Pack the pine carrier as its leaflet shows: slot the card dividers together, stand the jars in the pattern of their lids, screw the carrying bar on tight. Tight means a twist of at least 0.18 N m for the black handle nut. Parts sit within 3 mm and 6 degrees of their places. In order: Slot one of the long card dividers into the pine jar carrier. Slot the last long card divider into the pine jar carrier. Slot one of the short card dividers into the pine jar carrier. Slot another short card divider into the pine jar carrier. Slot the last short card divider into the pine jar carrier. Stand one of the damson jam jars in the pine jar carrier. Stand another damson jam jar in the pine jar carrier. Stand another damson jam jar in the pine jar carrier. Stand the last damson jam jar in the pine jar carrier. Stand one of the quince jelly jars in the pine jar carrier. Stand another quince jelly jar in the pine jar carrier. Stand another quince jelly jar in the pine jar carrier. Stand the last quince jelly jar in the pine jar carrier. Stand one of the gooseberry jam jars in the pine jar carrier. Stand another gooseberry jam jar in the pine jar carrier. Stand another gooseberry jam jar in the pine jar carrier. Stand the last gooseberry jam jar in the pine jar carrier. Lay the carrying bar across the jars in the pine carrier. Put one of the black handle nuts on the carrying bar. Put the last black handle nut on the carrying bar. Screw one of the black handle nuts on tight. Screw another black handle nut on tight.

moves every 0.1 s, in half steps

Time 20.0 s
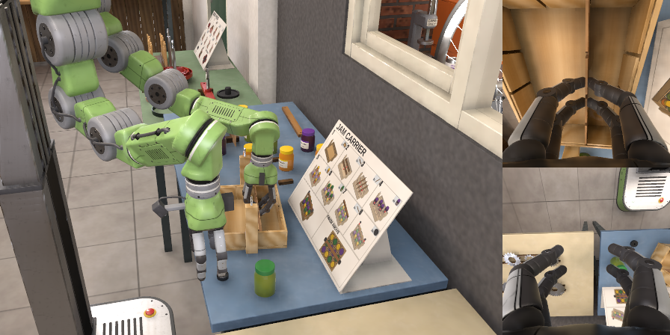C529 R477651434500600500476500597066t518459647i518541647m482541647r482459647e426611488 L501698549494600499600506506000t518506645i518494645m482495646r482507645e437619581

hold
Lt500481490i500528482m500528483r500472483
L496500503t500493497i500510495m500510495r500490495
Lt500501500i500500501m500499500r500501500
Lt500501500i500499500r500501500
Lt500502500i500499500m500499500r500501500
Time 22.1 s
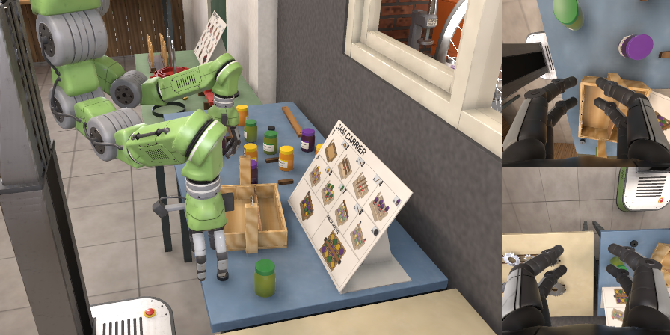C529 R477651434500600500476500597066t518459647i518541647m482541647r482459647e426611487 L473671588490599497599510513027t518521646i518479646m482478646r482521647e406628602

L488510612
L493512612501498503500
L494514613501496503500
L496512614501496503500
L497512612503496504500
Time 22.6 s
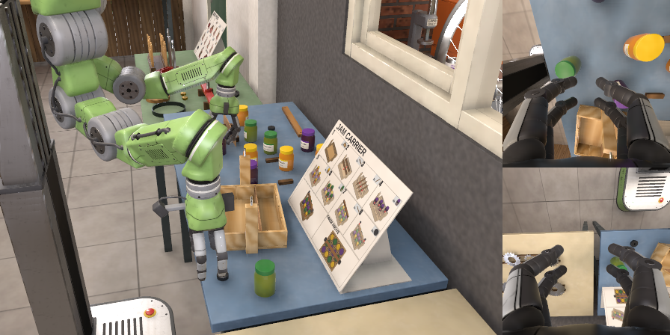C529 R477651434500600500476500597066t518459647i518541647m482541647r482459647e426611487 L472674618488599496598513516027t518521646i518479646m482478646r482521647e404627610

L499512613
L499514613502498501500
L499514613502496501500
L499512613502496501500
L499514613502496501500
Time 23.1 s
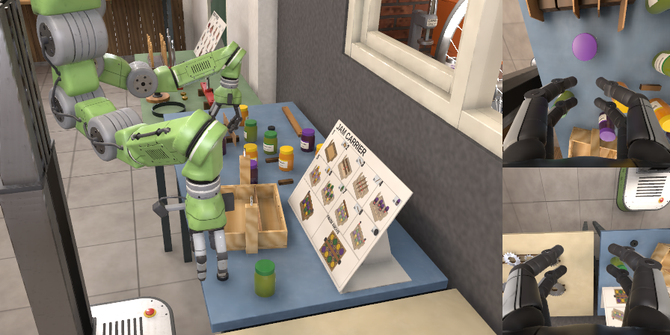C529 R477651434500600500476500597066t518459647i518541647m482541647r482459647e426611487 L472678647486599496597515519027t518521646i518479646m482478646r482521647e410625620

L500516611
L500516611504498502500
L500516611504496502500
L500516611502496501500
L500518611502496501500
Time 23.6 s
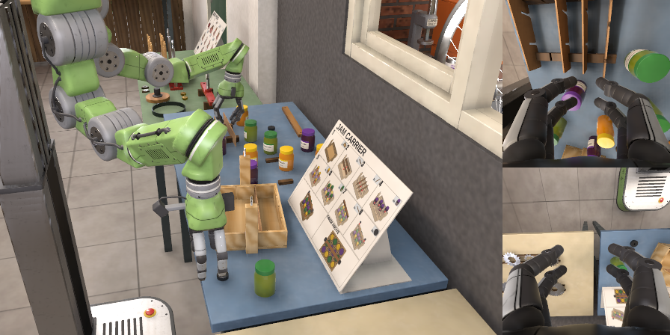C529 R477651434500600500476500597066t518459647i518541647m482541647r482459647e426611487 L473683677484599495596517522027t518521646i518479646m482478646r482521647e419622634

L501520609
L500522600503498499500
Re502502501 L499526589e532448562
L498530559503500499500e527456546
L498530532e516480528
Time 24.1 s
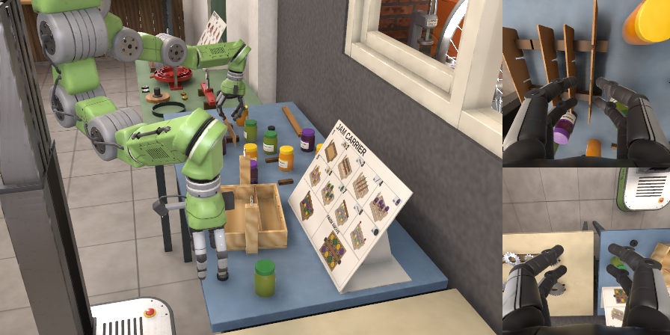C529 R477651435500600500476500597066t518459647i518541647m482541647r482459647e426611487 L473690699482598495595518524027t518521646i518479646m482478646r482521647e428611651

L498520513e506498510
Le504500502
hold
hold
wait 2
L498500499
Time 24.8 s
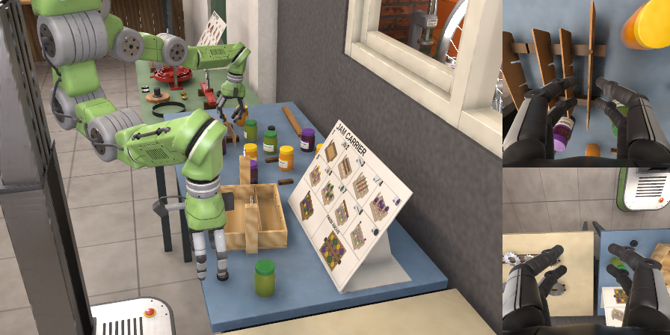C529 R477651434500600500476500597066t518459647i518541647m482541647r482459647e426611487 L474692700483599496596517524027t518521646i518479646m482478646r482521647e428611652

L499500497
hold
hold
hold
L497512501t500496500i500504500m500505500r500495500
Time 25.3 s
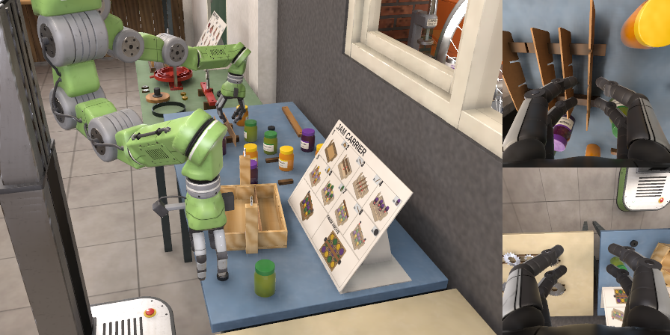C529 R477651434500600500476500597066t518459647i518541647m482541647r482459647e426611487 L474692700483599496596517524027t518521646i518479646m482478646r482521647e428611652

L497526501
L497532501t500496500i500504500r500495500
L498528499t500496500i500505500m500505500r500495500
L498518499t500496500m500505500r500495500
L498508499t500496500i500505500m500505500r500495500
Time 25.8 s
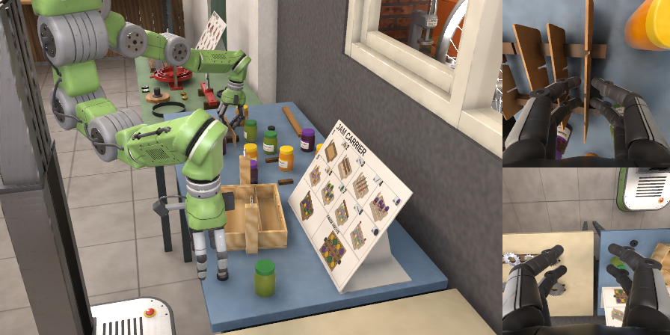C529 R477651434500600500476500597066t518459647i518541647m482541647r482459647e426611487 L474699700483598496596517524013t518514646i518485646m482486647r482513647e430611654

Lt500496500i500505500m500505500r500494500
Lt500496500i500505500m500505500r500494500
Lt500496500i500505500m500505500r500494500
Lt500496500i500505500m500505500r500495500
Lt500496500i500505500m500501500r500499499
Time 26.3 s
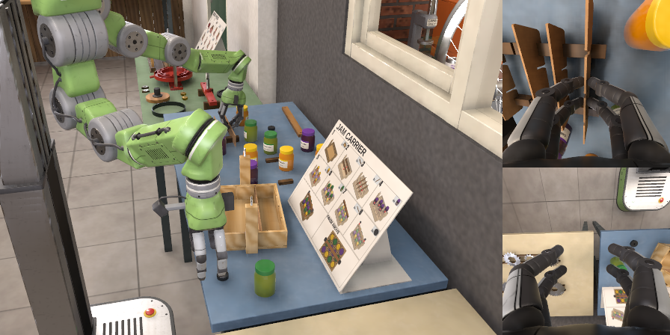C529 R477651434500600500476500597066t518459647i518541647m482541647r482459647e426611487 L474699700483599496596517524001t518508646i518491647m482491647r482508648e430611654

Lt500496500i500500499
Lt500495498i500509496m500510496r500489495
Lt500486492i500523487m500525487r500474487
L496492498t500477485i500536476m500536475r500464476
L496486498t500476484i500537474m500538473r500462473
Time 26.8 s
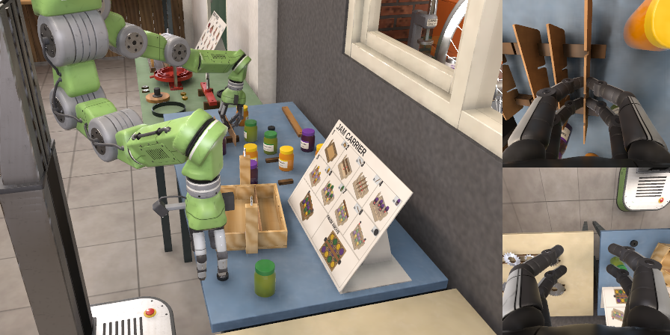C529 R477651434500600500476500597066t518459647i518541647m482541647r482459647e426611487 L474699700483599496596517524000t518505645i518493646m482493646r482506646e430612653

L496476498
L496470498
L496470498
L496474498r500463474
L498484499
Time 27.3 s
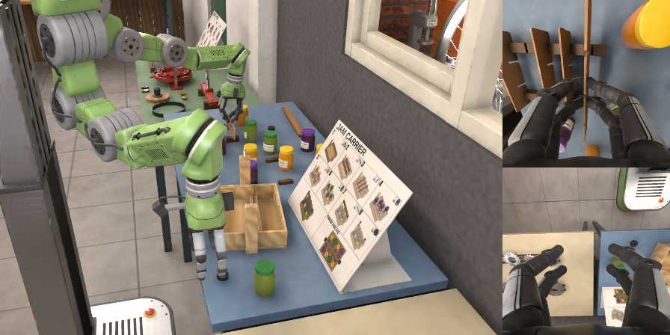C529 R477651434500600500476500597066t518459647i518541647m482541647r482459647e426611487 L474692700484599496596517524000t518505645i518493646m482493646r482505646e428612652

hold
hold
L498478490
L497456479
L498450454499500497500
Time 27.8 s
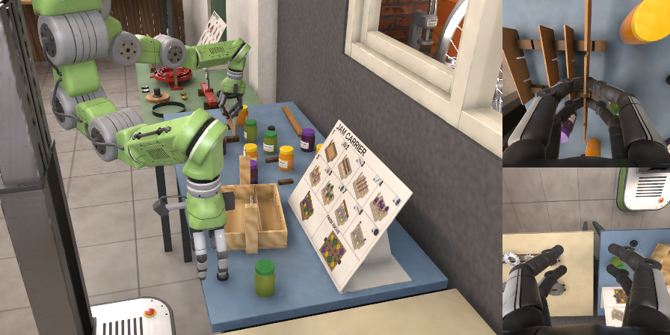C529 R477651435500600500476500597066t518459647i518541647m482541647r482459647e426611487 L474686697484599496596516524000t518505645i518493646m482493646r482505646e427612650

L498458430
L500468409500502500500
L502474394500504500500
R500500500 L501478387497504501500
L499480386497504501500
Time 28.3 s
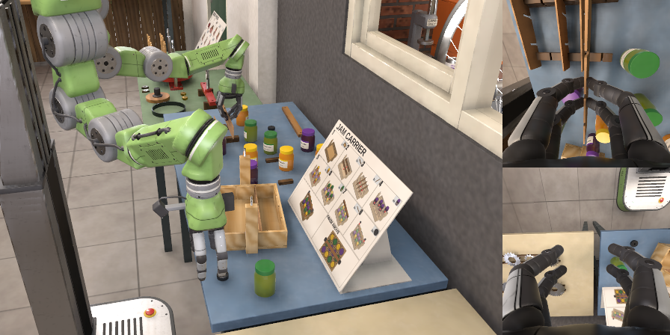C529 R477651434500600500476500597066t518459647i518541647m482541647r482459647e426611487 L474678671486599497597515521000t518505645i518493646m482493646r482505646e418617633

L499484386498504499500
L498488386498504499500
L498490386497504501500
L497492387497504501500
L495496386
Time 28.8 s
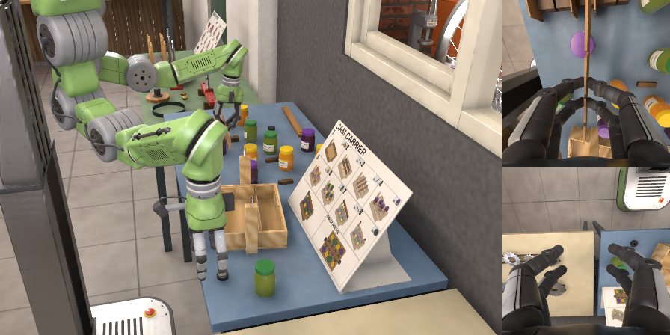C529 R477651434500600500476500597066t518459647i518541647m482541647r482459647e426612487 L474675640487599498597514518000t518505645i518493646m482493646r482505646e410621619

L496498385496502498500
L497496387496504498500
L495496386498504499500
L498496386498504499500
L497496387498504499500
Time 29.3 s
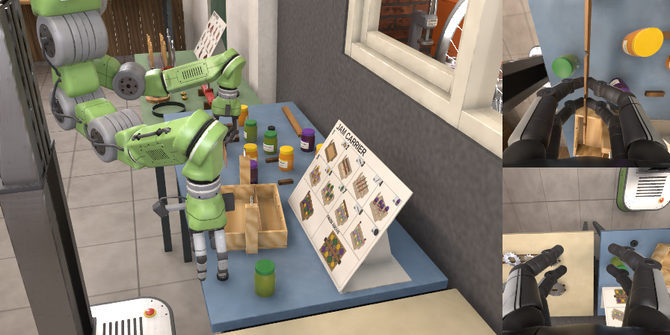C529 R477651434500600500476500597066t518459647i518541647m482541647r482459647e426612487 L473674610488599498598512514000t518505645i518493646m482493646r482505646e405623609

L499496388498504499500
L499496386
L501498387497502496500
L505502389497504496500
L509506389499504497500
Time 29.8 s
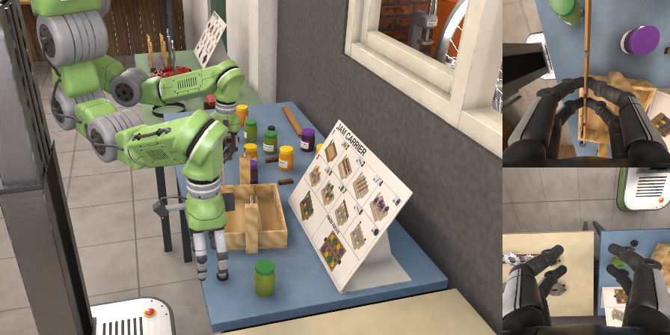C529 R477651434500600500476500597066t518459647i518541647m482541647r482459647e426612487 L474674579489599498599511511000t518505645i518493646m482493646r482505646e406625601

L516508390499504497500t500477486i500537474m500538472r500464475
L525514392498504499500
L536518398496504498500
L545522411497502496500
L546526427
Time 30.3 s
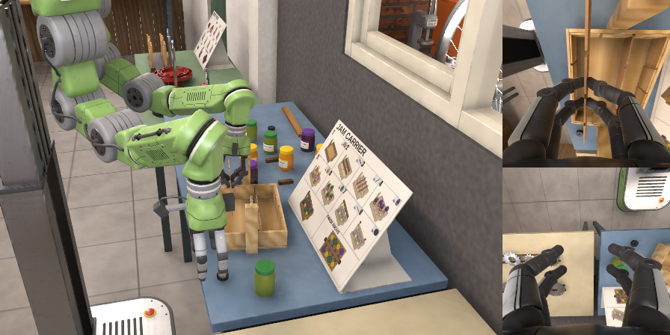C529 R477651434500600500476500597066t518459647i518541647m482541647r482459647e426612487 L483679552490599499599510508000t518505645i518493646m482493646r482505646e419625589

L534530452497500496500
L519532474
L507520490
L500506500
hold
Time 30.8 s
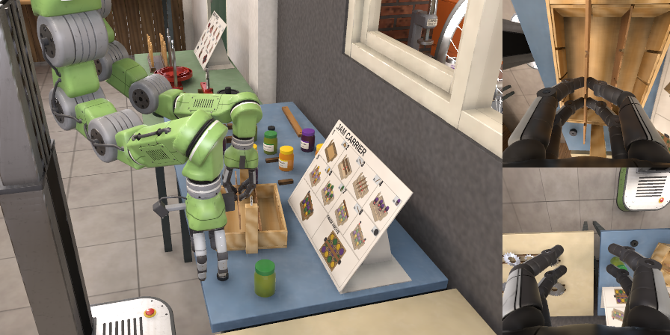C529 R477651434500600500476500597066t518459647i518541647m482541647r482459647e426611487 L487685547491600498599509508000t518505645i518493646m482493646r482505646e424624584

hold
hold
hold
L497502501
L497506501
L497510501
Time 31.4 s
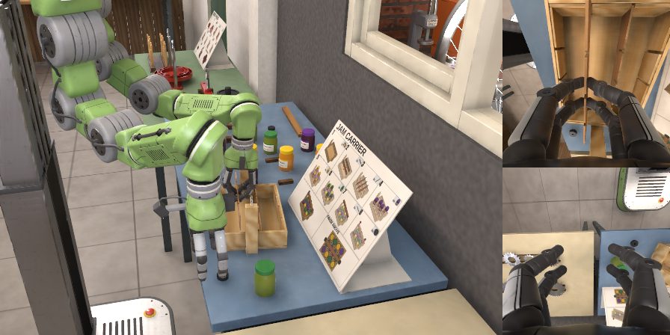C529 R477651434500600500476500597066t518459647i518541647m482541647r482459647e426611487 L487686547491600498599509508000t518505645i518493646m482493646r482505646e424625584

L497508501
L497504501
L497502501
hold
L498502504
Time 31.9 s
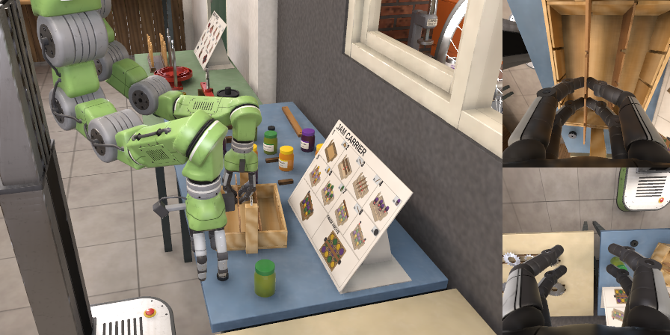C529 R477651434500600500476500597066t518459647i518541647m482541647r482459647e426611487 L487687547491600498599509508000t518505645i518493646m482493646r482505646e424625584

L496504503
L497508501501500498500
hold
hold
hold
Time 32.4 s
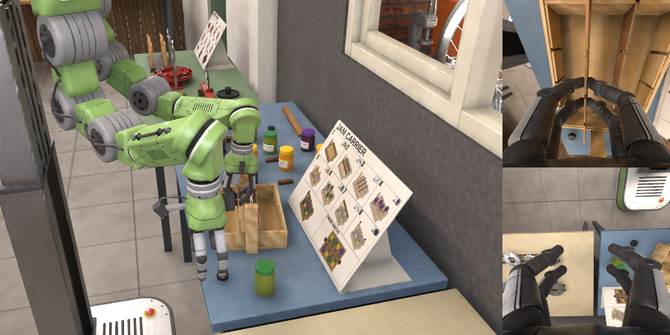C529 R477651434500600500476500597066t518459647i518541647m482541647r482459647e426611487 L487689547492600498599508508000t518505645i518493646m482493646r482505646e424626584

L497512501
L497528501
L497536501
L497538501
L497532501
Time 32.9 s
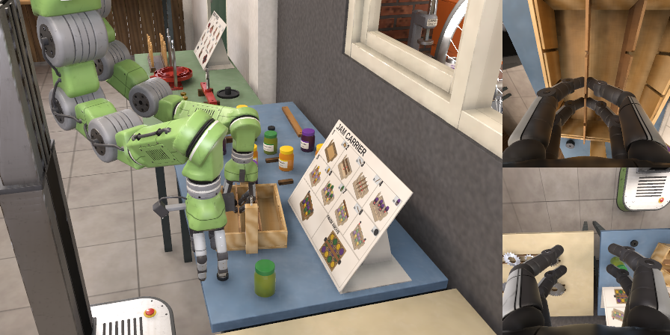C529 R477651434500600500476500597066t518459647i518541647m482541647r482459647e426612487 L487696547491600498599509508000t518505645i518493646m482493646r482505646e424627584

L497522501
L497510501
Lt500477485r500464476
hold
hold
Lt500482490i500529482m500530481r500472484
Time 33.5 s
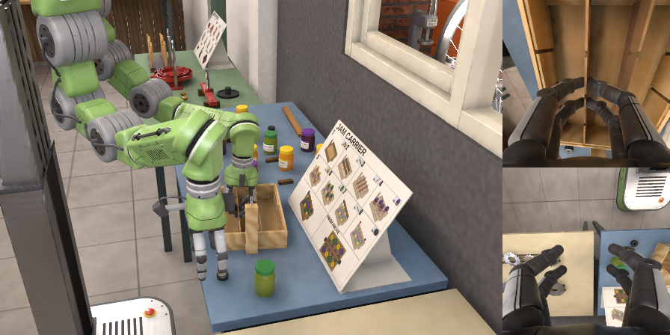C529 R477651434500600500476500597066t518459647i518541647m482541647r482459647e426612487 L487699547492600498599508508000t519505645i518493646m482493646r482506646e424627584

L496500503t500494497i500511495m500511495r500490496
Lt500501500i500499500m500499500r500501500
Lt500501500
Lt500501500i500499500m500499500r500501500
L497496501t500502500i500499500m500499500r500502500
L497476501t500506500i500495500m500494500r500507500
L496452503499500502500t500513500i500488500m500488499r500514499
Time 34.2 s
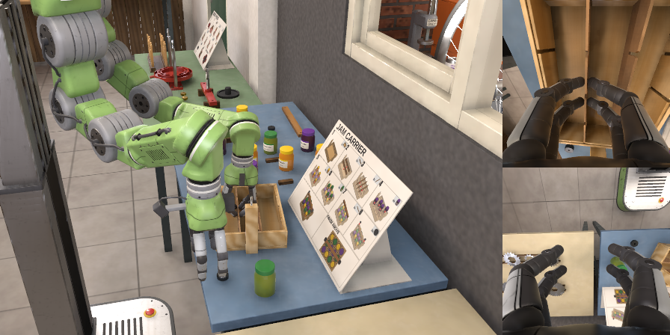C529 R477651434500600500476500597066t518459647i518541647m482541647r482459647e426612487 L487697547492600498599508508005t519510646i518490646m482489647r482510647e424627584

L493440510m500489500r500512500
L485440517t500507501
L471448537501500503500
L456456559500498504500r500501500
L446468579
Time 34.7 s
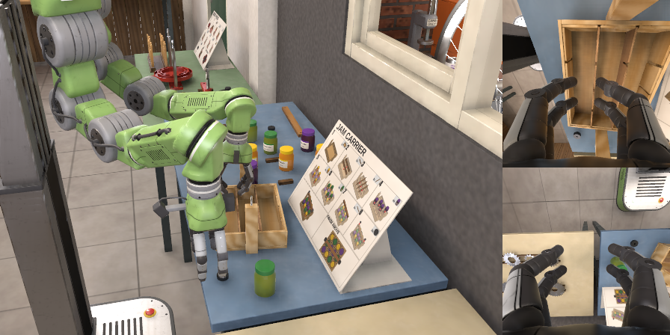C529 R477651434500600500476500597066t518459647i518541647m482541647r482459647e426611487 L482683554491600497599510509027t519521647i518479646m482479647r482521647e418627589

L444478593501496503500
L449486602
L458490606500496504500
L467496610502496505500
L476502613
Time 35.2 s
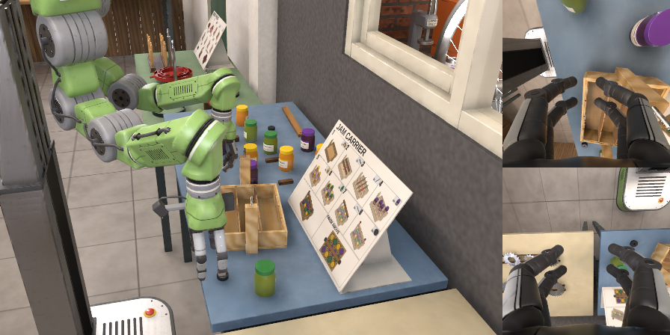C529 R477651434500600500476500597066t518459647i518541647m482541647r482459647e426611487 L470679581489599496599511512027t519521647i518479646m482479647r482522647e403630602

L485508615503498504500
L489510615501496503500
L491512616501496503500
L491512616
L488512616504496502500
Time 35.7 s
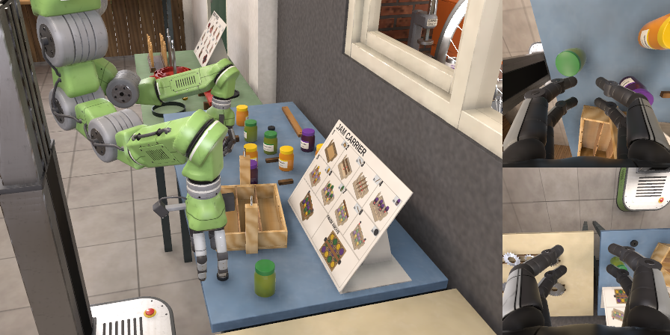C529 R477651434500600500476500597066t518459647i518541647m482541647r482459647e426611487 L468681611487599496598513515027t519521647i518479646m482479647r482522647e399629609

L485510615504496502500
L476508613502496501500
L468506611502496501500
L458504611
L452502608501498503500
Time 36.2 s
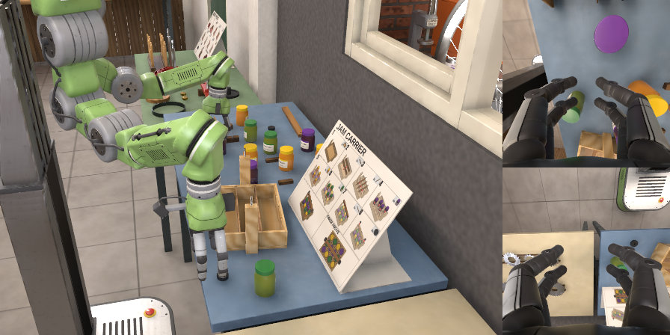C529 R477651434500600500476500597066t518459647i518541647m482541647r482459647e426611487 L462683641487599496597514519027t519521647i518479646m482479647r482522647e399628615

L444502602501496503500
L439502599503496504500
L435504597504496502500
L432506594502496501500
L429508592501496503500
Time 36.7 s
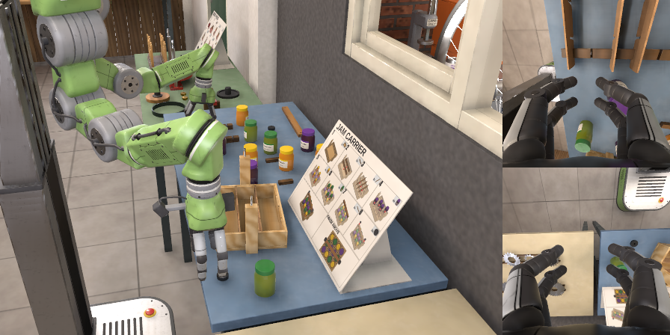C529 R477651434500600500476500597066t518459647i518541647m482541647r482459647e426611487 L446684667485599495596515522027t519521647i518479646m482479647r482522647e396627622

L430510590
L435516584503498504500
L443520572
L460526550
L476528526
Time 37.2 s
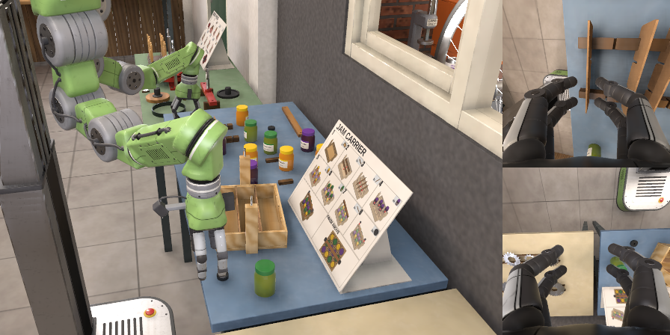C529 R477651434500600500476500597066t518459647i518541647m482541647r482459647e426611487 L431689687484599495596517524027t519521647i518479646m482479647r482522647e395627629

L489518510
L496506503
hold
L498500499
hold
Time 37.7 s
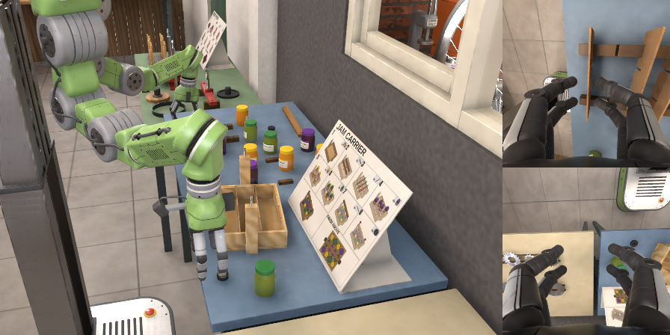C529 R477651434500600500476500597066t518459647i518541647m482541647r482459647e426612487 L430692688483599496596517524027t519521647i518479646m482479647r482522647e395628629

hold
L497514501t500495500i500504500m500505500r500495500
L496528503
L496532503t500495500i500504500m500505500r500495500
L499528502t500495500i500505500m500505500r500495500
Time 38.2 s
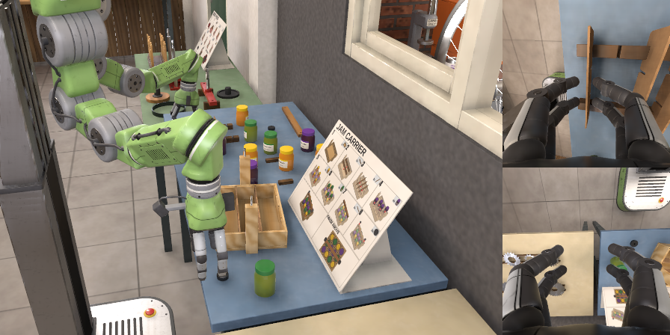C529 R477651434500600500476500597066t518459647i518541647m482541647r482459647e426612487 L430697689483598496596517524018t519516647i518482646m482483647r482517647e395630630

L500518500t500495500m500505500r500495500
L498508499t500495500i500505500m500505500r500495500
Lt500495500i500505500m500505500r500495500
Lt500495500i500505500m500505500r500495500
Lt500495500i500505500m500505500r500495500
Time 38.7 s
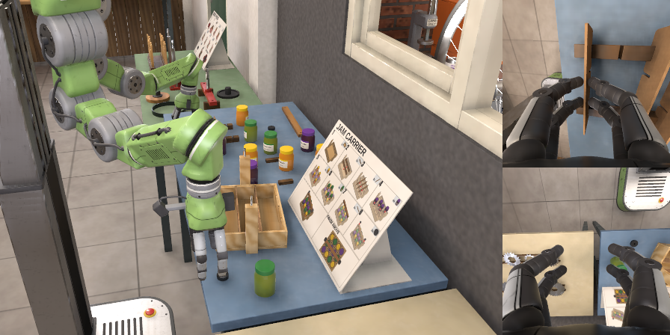C529 R477651434500600500476500597066t518459647i518541647m482541647r482459647e426612487 L430699689483599496596517524004t519509647i518489647m482490647r482510647e395631629

Lt500495500i500505500m500505500r500495500
Lt500500499i500505500m500501500r500495500
Lt500489494i500514493m500515492r500486493
L498496499t500479488i500527483m500529482r500473483
L497488501t500472483i500536474m500538473r500463473
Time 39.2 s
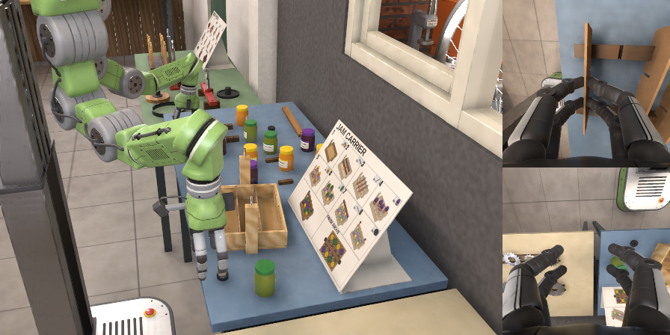C529 R477651434500600500476500597066t518459647i518541647m482541647r482459647e426612487 L430699689483599496596517524000t519506646i518493646m482493646r482506646e395631629

L497478501r500465474
L497470501
L498470499r500466475
L498476499t500475484r500466476
L498486499
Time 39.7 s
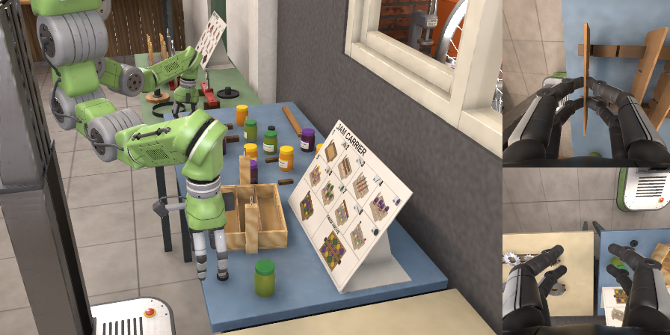C529 R477651434500600500476500597066t518459647i518541647m482541647r482459647e426612487 L430692689484599496596517524000t519505646i518493646m482493646r482505646e395629629

hold
hold
hold
L503478495
L511456486500498500500
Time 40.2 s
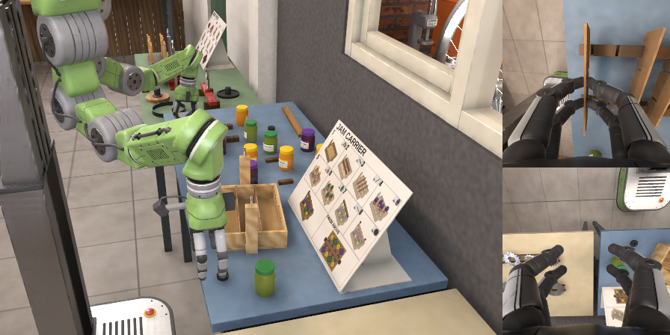C529 R477651435500600500476500597066t518459647i518541647m482541647r482459647e426612487 L430690688483599496596517524000t519505646i518493646m482493646r482505646e395628629

L526448468502494501500
L542452449502490501500
L557458437500482500500
L566464428500474500500
L569468422500470500500
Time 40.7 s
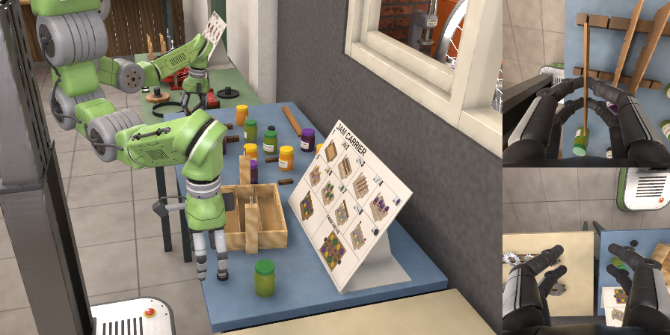C529 R477651434500600500476500597066t518459647i518541647m482541647r482459647e426612487 L443678674484599496591517537000t519505646i518493646m482493646r482505646e397624625

L567468421501468498500
L563470420501470498500e517482484
L561468416499470497500
L558468412498470499500
L552470410500472500500
